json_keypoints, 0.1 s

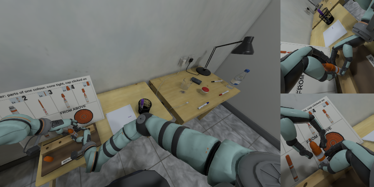R 466 220 68, 45 86 -24, 89 -46 0, 14, tips 13 26 104, 19 52 105, 3 53 105. L 467 221 110, 1 6 -100, -52 86 5, 25, tips 13 -21 105, 18 -58 105, 4 -58 106. Base. Camera 197 -26 615, 62 -26 -74, -31 -95 8
{"right": {"points": [412.9, 116.6, 96.0, 451.3, 227.9, 67.5, 481.3, 212.5, 67.6], "thumb": [13.4, 25.9, 104.4], "index": [18.5, 51.7, 105.0], "middle": [3.0, 52.6, 105.2]}, "left": {"points": [465.5, 213.5, 229.5, 455.4, 240.3, 110.9, 478.5, 202.1, 108.7], "thumb": [13.0, -20.7, 104.9], "index": [18.0, -58.4, 105.4], "middle": [3.8, -57.8, 105.5]}, "base": [0.0, 0.0, 0.000]}

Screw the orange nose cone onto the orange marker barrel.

{"right": {"points": [412.9, 116.7, 95.9, 457.4, 224.9, 67.4, 475.2, 215.7, 67.5], "thumb": [15.0, 44.0, 98.4], "index": [17.0, 41.6, 100.9], "middle": [3.5, 44.7, 102.3]}, "left": {"points": [464.1, 212.4, 230.3, 448.1, 232.2, 110.9, 484.7, 206.3, 110.2], "thumb": [13.1, -20.6, 104.9], "index": [18.0, -58.5, 105.4], "middle": [3.8, -57.2, 105.5]}}
